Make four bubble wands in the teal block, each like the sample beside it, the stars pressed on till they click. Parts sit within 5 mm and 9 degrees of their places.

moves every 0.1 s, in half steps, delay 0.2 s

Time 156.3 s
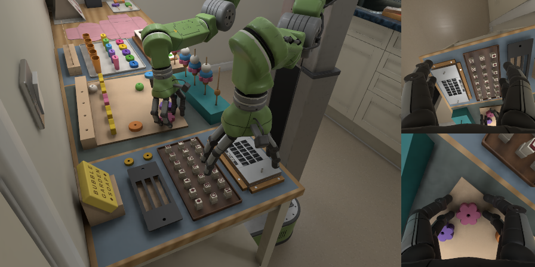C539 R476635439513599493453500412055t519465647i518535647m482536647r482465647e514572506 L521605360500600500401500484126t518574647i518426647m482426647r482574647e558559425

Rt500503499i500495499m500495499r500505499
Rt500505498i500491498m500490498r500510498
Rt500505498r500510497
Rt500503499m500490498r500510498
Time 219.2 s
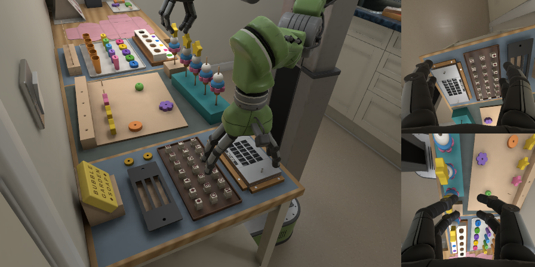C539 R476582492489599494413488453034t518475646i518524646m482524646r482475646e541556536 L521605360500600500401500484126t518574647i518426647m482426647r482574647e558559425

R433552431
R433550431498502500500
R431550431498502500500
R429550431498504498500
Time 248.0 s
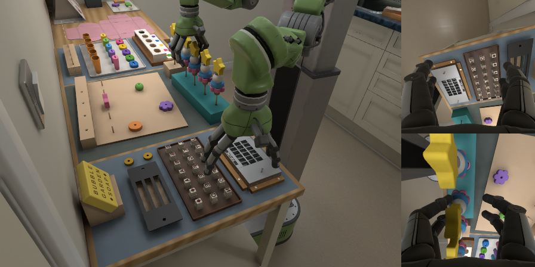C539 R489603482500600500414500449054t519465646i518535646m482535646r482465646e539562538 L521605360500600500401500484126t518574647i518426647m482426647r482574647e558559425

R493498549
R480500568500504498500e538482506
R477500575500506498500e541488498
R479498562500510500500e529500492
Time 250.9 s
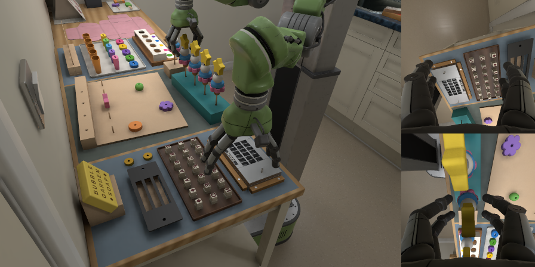C539 R484603502500600500411500455054t519465646i518535646m482535646r482465646e548561539 L521605360500600500401500484126t518574647i518426647m482426647r482574647e558559425

R500500500
hold
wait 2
R502478502497502504500
R502452502495502509500
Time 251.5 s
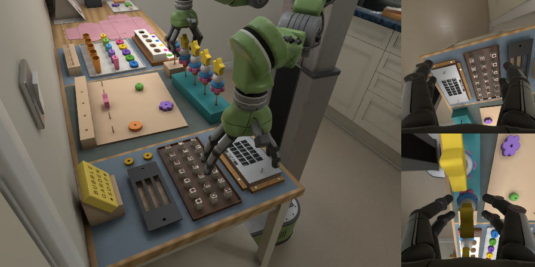C539 R484603501500600500411500455054t519465646i518535646m482535646r482465646e548561539 L521605360500600500401500484126t518574647i518426647m482426647r482574647e558559425

R502426502492500515500
R502412502491500517500
R502414500489500517500
R496430499492500513500
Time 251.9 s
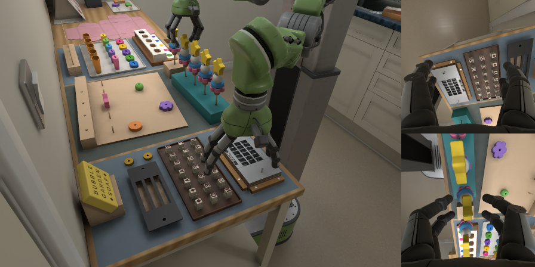C539 R484592501492600495411491456054t519465646i518535646m482535646r482465646e550559540 L521605360500600500401500484126t518574647i518426647m482426647r482574647e558559425

R480456497
R460482494502500498500
R437506489505500493500
R418520482508500489500
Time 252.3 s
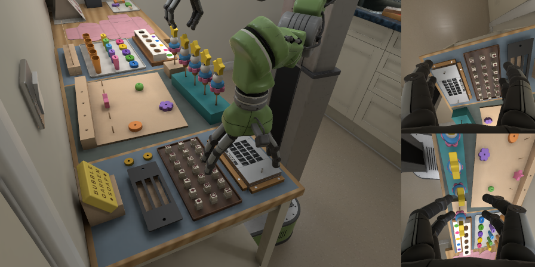C539 R481579501485598491412483457054t519465646i518535646m482535646r482465646e550555539 L522605360500600500401500484126t518574647i518426647m482426647r482574647e558559425

R406536480508500489500
R404550480506500489500
R410558482505500491500
R419560486505500493500e420516466
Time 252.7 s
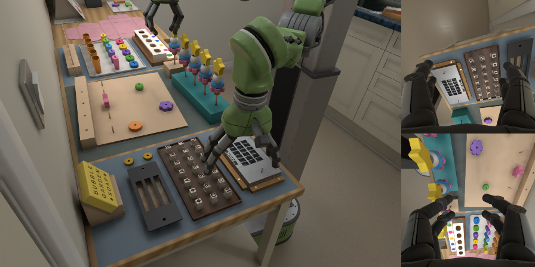C539 R463585497494600497411493456054t519465646i518535646m482535646r482465646e534553530 L521605360500600500401500484126t518574647i518426647m482426647r482574647e558559425

R441566491503500494500e445522478 Le500498500
R465566493
R484554498
R496534499
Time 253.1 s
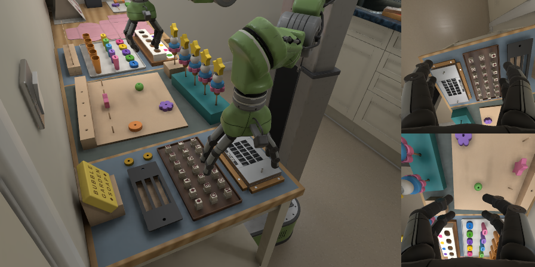C539 R448598494501600500410501456054t519465646i518535646m482535646r482465646e517556523 L521605360500600500401500484126t518574647i518426647m482426647r482574647e558559425

R504518503
hold
hold
R500500500
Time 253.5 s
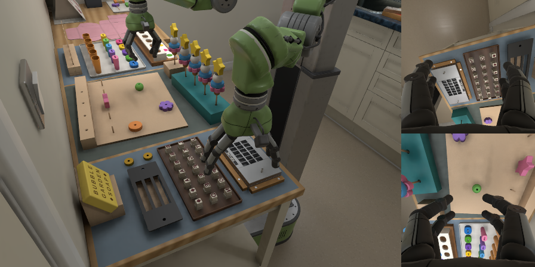C539 R447605494500600500410500456054t519465646i518535646m482535646r482465646e516561523 L521605360500600500401500484126t518574647i518426647m482426647r482574647e558559425

hold
hold
hold
hold
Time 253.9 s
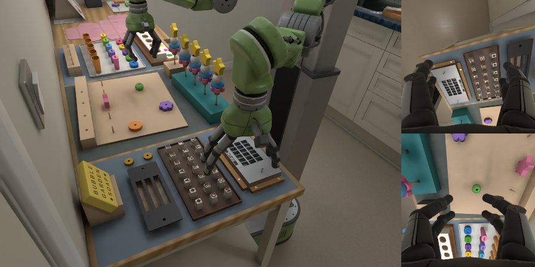C539 R447605494500600500410500456054t519465646i518535646m482535646r482465646e516561523 L521605360500600500401500484126t518574647i518426647m482426647r482574647e558559425

hold
hold
hold
hold
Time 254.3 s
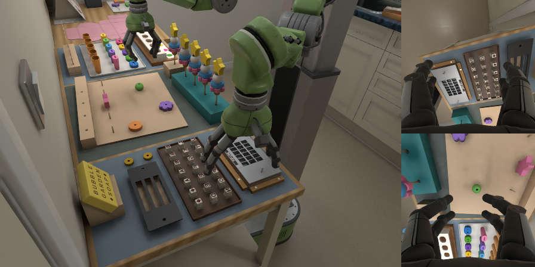C539 R447605494500600500410500456054t519465646i518535646m482535646r482465646e516561523 L521605360500600500401500484126t518574647i518426647m482426647r482574647e558559425

hold
hold
hold
hold
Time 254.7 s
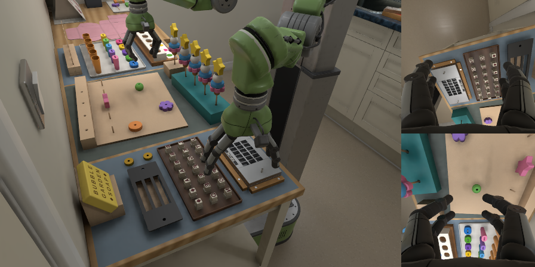C539 R447605494500600500410500456054t519465646i518535646m482535646r482465646e516561523 L521605360500600500401500484126t518574647i518426647m482426647r482574647e558559425

done
